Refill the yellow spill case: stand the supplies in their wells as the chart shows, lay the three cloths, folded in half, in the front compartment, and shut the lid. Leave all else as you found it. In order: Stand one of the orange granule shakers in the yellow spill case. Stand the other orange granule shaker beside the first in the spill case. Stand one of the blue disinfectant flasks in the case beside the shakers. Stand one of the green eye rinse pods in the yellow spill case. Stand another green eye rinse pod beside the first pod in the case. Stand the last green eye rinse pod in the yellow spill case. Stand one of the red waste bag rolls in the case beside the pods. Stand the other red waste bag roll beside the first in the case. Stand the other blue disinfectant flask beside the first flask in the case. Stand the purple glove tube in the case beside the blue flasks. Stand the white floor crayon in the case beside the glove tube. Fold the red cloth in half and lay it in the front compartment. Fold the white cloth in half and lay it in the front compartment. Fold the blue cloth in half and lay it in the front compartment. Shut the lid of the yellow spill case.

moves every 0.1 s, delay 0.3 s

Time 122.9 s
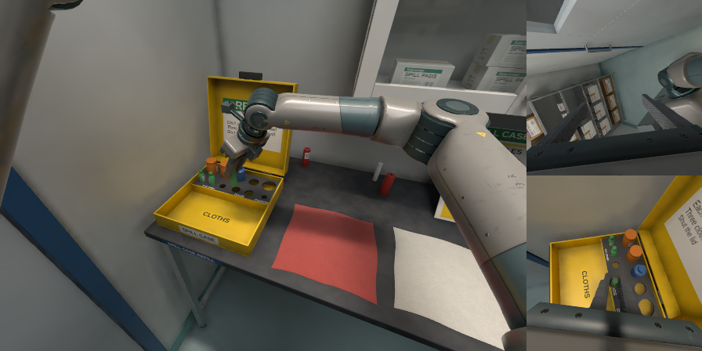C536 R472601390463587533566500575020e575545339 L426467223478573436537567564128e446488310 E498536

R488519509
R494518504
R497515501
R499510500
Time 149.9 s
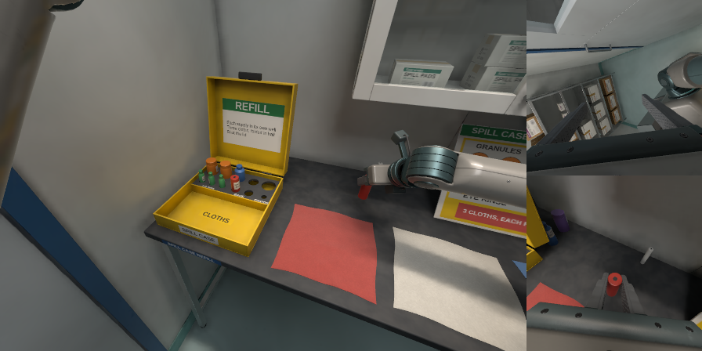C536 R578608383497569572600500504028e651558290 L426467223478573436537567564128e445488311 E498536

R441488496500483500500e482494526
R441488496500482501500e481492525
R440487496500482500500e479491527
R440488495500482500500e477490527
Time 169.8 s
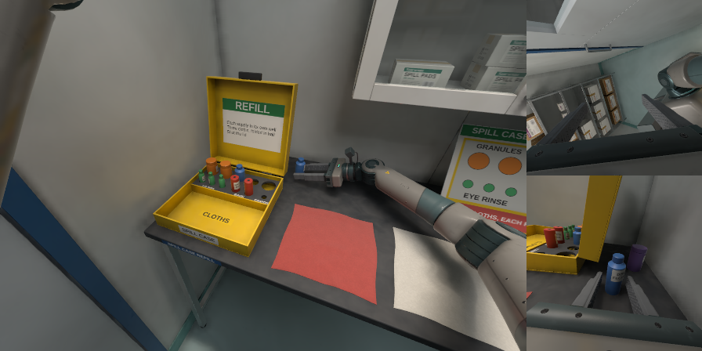C536 R534625423415531542544500590056e620597315 L426467223478573436537567564128e446488310 E498536

R498493500495503491500
R498494500495503491500
R498495499495503491500
R499495500495503490500
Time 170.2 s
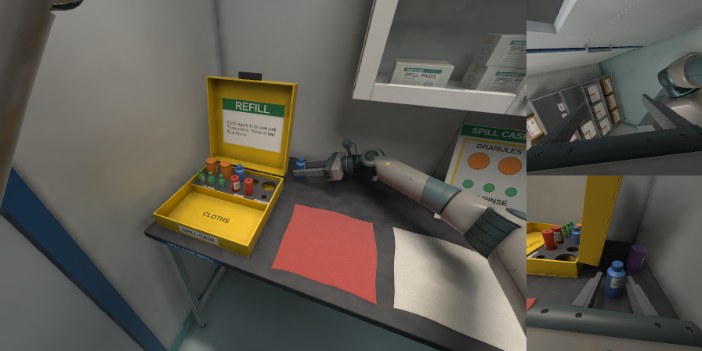C536 R534622423418539542545500589056e621590316 L426467223478573436537567564128e446488310 E498536

R499495500495503490500
R499495500495503490500
R499495499495503491500
R499495499496503491500
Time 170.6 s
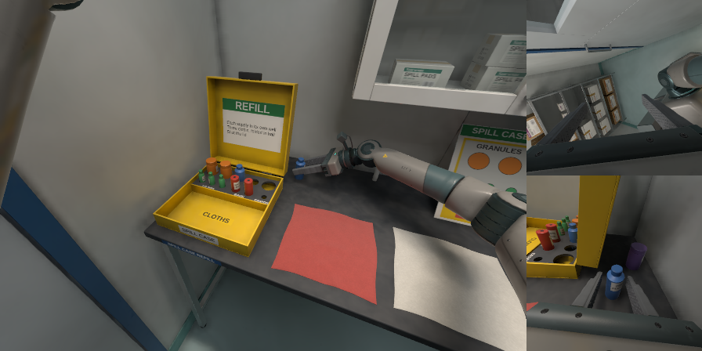C536 R533621424425551542549500587056e622580319 L426467223478573436537567564128e446488310 E498536

R499495499496503492500
R499496499497502493500
R499496499497502495500
R499497499498501496500
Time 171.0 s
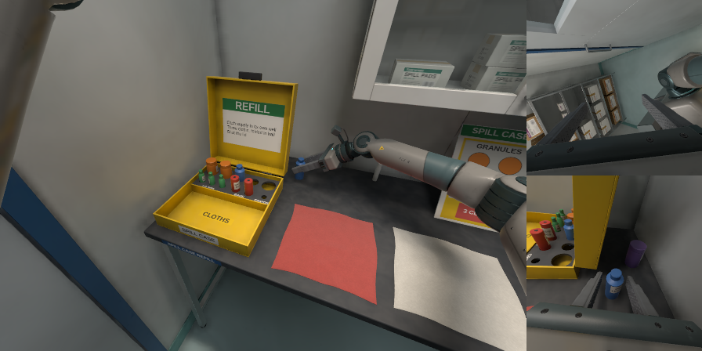C536 R533620424430559542551500586056e621574321 L426467223478573436537567564128e446488310 E498536

hold
hold
hold
hold
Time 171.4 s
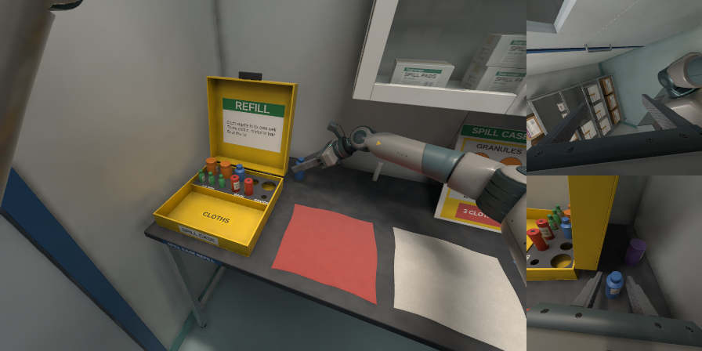C536 R533619424435564541553500585056e620569322 L426467223478573436537567564128e446488310 E498536

R500499500500500500496
R500499501
R500499500500500500496
hold
R499499499500500499496
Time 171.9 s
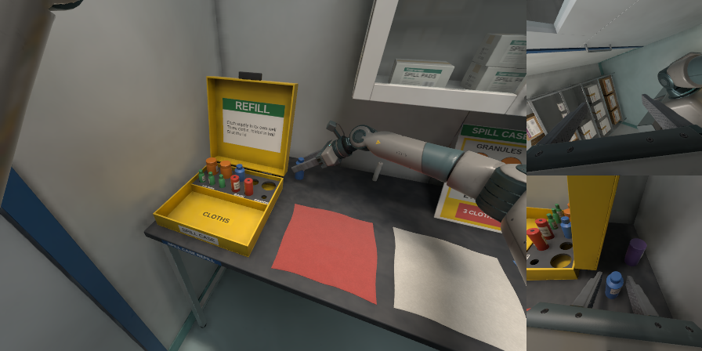C536 R533619424435564541553500585052e619569323 L426467223478573436537567564128e446488310 E498536

hold
R499498499500500500496
hold
R499498499500500500496
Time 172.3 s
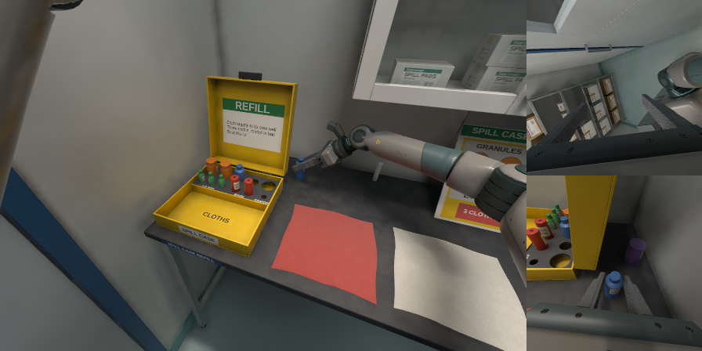C536 R533619424435565541553500585044e619568323 L426467223478573436537567564128e446488310 E498536

hold
R499499499500500500496
hold
hold
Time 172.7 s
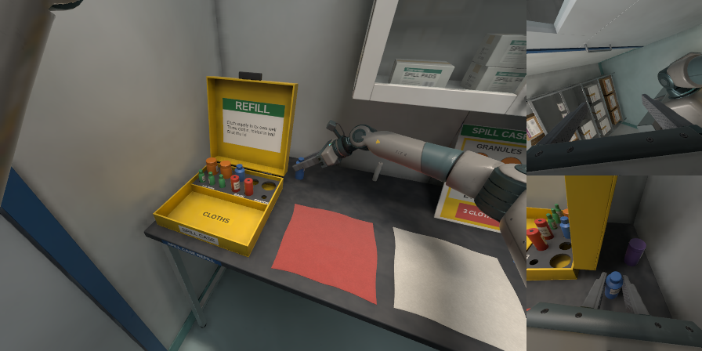C536 R533619424435565541553500585036e619568323 L426467223478573436537567564128e446488310 E498536

R500496496
R501493493500501500500
R501488489e508489495
R502484484501502500500
R501482477501502500500
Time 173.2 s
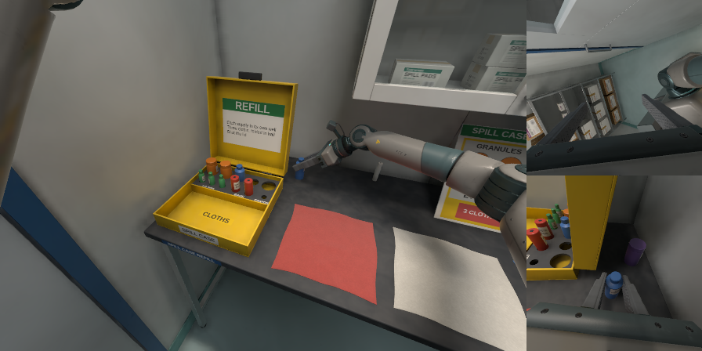C536 R533619423435564541553500585035e620568322 L426467223478573436537567564128e446488310 E498536

R500483471500503500500
R498485463500504500500
R496485456500505500500
R493486452500504500500
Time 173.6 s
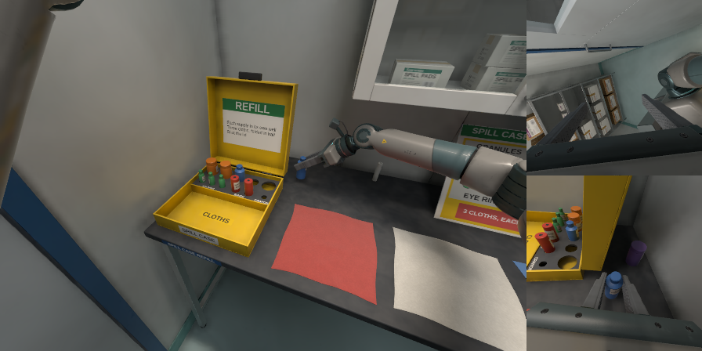C536 R534614418436564543555499583035e625563319 L426468223478573436537567564128e446488310 E498536

R490484451500503501500
R484481455499500501500
R478477459499497500500e506482493
R471475465499494500500
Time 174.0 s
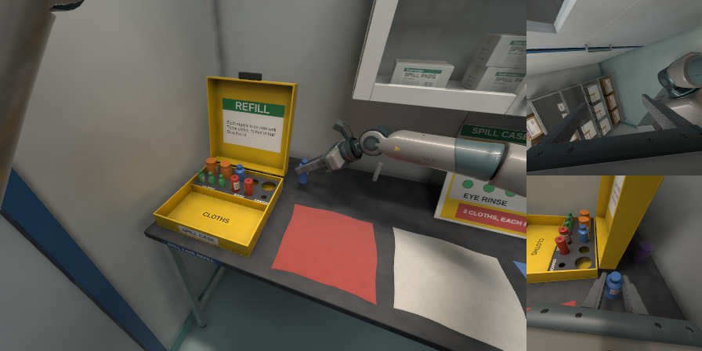C536 R533610404439564546560499580035e633557312 L426468223478573436537567564128e446488311 E498536

R467474471500493500500
R462479483500494500500
R459485495500496500500
R455491508
